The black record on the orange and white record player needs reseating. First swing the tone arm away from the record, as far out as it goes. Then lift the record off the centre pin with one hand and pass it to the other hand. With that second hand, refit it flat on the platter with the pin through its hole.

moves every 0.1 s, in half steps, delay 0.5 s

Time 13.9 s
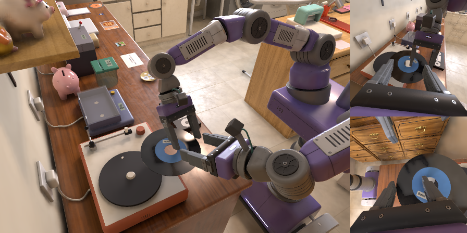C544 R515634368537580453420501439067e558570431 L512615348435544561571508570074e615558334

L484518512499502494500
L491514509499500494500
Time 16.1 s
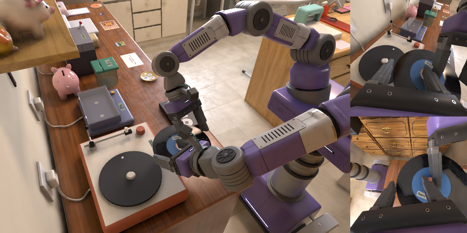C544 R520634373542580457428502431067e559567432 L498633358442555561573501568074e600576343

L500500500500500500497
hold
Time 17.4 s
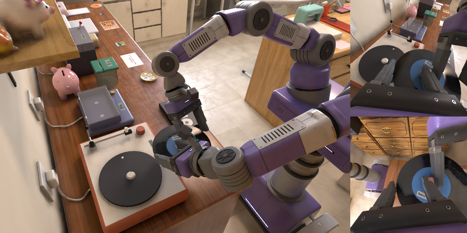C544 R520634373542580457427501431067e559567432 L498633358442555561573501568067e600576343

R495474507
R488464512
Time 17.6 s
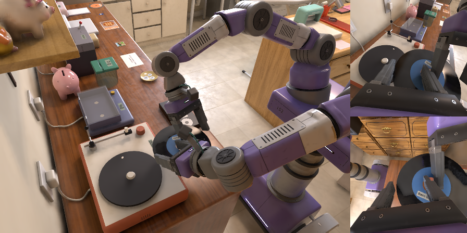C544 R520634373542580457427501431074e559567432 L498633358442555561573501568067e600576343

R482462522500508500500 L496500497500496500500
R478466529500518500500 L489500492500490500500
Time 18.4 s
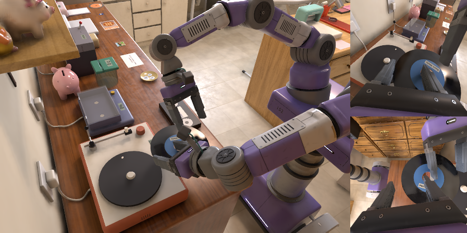C544 R515623380537580452420501440074e560561438 L496633356438555557568501573067e600576344

R470494548500516500500 L463506474500462500500
R479498535500510500500 L466508477501464502500
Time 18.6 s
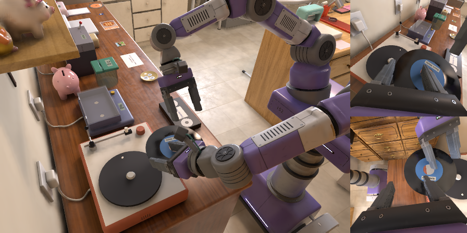C544 R511620387530580448413501451074e561558444 L492633354433555550560501580067e599575345

R488500521500506500500 L468510476500464500500
R495500509 L470512475500464500500
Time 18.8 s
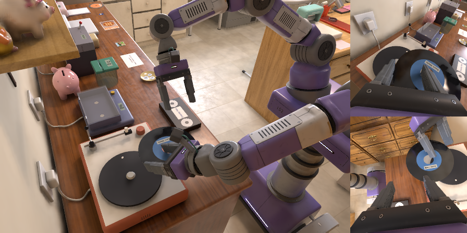C544 R505618395524580445408500460074e562557448 L488633351427555541550501587067e599575346

L472512480500464500500
L477514480500464500500
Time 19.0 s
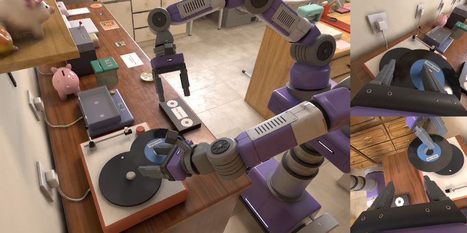C544 R502618400521580444406500466074e561557451 L484634349422555531537501593066e598576348

L480518481500464500500
L482522482500462500500
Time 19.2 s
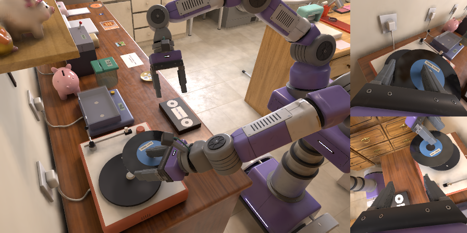C544 R500618403519580443405500468074e561557452 L480635346419555520524500597066e596577351

L487522487500466500500
L491518491500472500500
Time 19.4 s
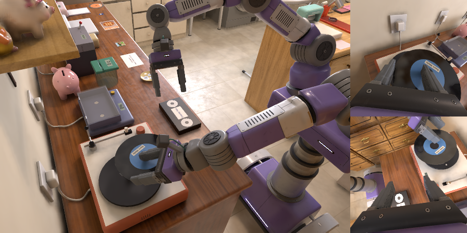C544 R500618403519580443405500469074e561557452 L477637343417555509511500599066e594578355

L495518494500480500500
L496520497498490501500
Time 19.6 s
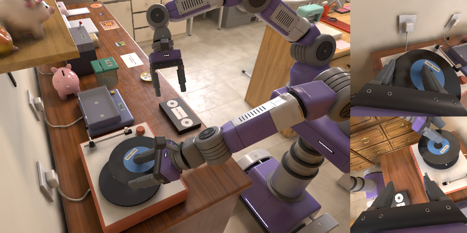C544 R500618403519580443405500469074e561557452 L475639341416555497497500600066e592581360

L499518498498496501500
L499510498
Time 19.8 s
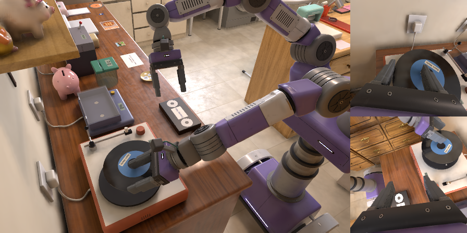C544 R500618403519580443405500469074e561557452 L474641340417555487484500599066e590585368

L500502500
hold
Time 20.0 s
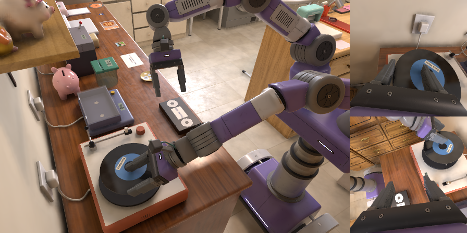C544 R500618403519580443405500469074e561557452 L473644339419555479475500597066e589589372

hold
L502516499
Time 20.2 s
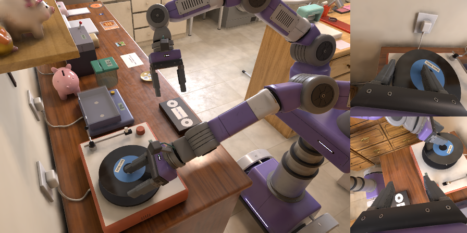C544 R500618403519580443405500469074e561557452 L473645339419554479475500597066e589591373

L502530499
L502530499497500499500
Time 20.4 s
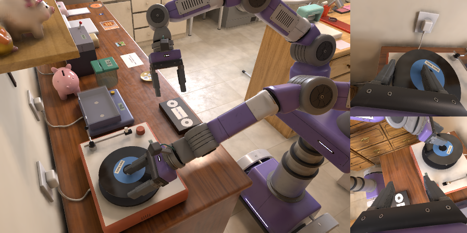C544 R500618403519580443405500469074e561557452 L473645339419554478474501597066e589591373

L501520502
R500500500 L500512500497500499500
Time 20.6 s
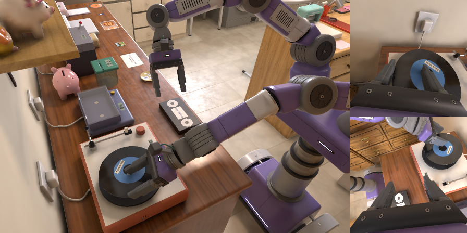C544 R500618403519580443405500469074e561557452 L473645339419554478474501597066e589591373

L500510500
hold
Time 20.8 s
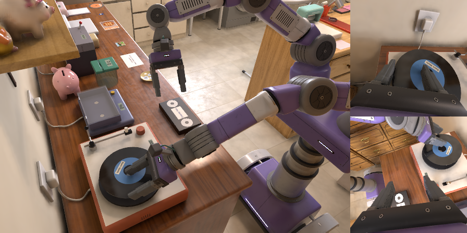C544 R500618403519580443405500469074e561557452 L473649339419555478474501597066e588593373

hold
hold
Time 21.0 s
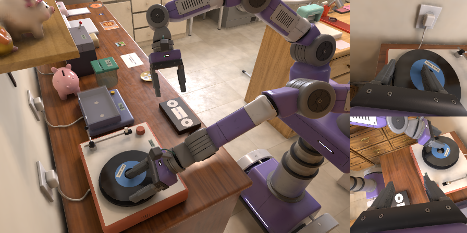C544 R500618403519580443405500468074e561557452 L473651339419554478475502597066e588594373

L500498500500500500505
L499500498
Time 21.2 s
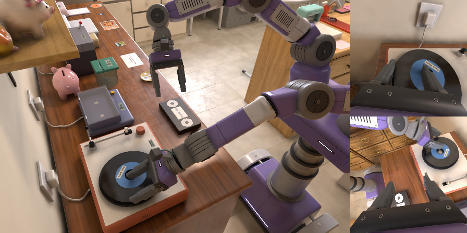C544 R500618403519580443405500469074e561557452 L473652339419555477475503597066e588596373

hold
hold
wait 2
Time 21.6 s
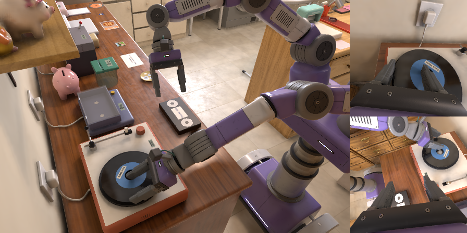C544 R500618403519580443405500469074e561557452 L473652339419555477475503597066e588596373

L500496500
L500486500
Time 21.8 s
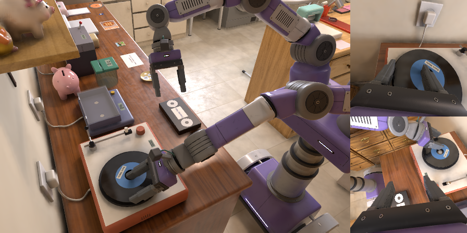C544 R500618403519580443405500469074e561557452 L473652339419555477475503597071e588596373

L505474502
L513462503
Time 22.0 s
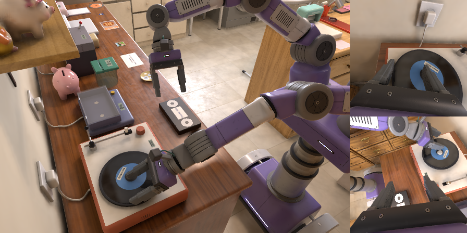C544 R500618403519580443405500468074e561557452 L473652339419555477475503597071e588596373

L524452504
L542446508500498500500
L562446516
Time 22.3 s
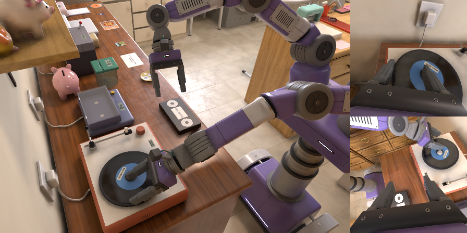C544 R500618403519580443405500469074e561557452 L473652339419555477475503597071e588595373

L576448523
L578454522
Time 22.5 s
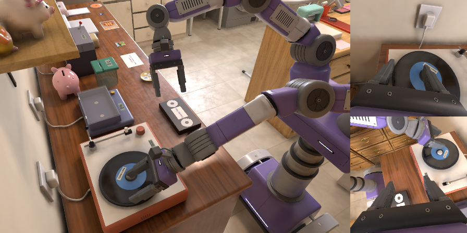C544 R500618403519580443405500468074e561557452 L474648339419555477475503597071e589590374

L568466520502502499500
L553478516
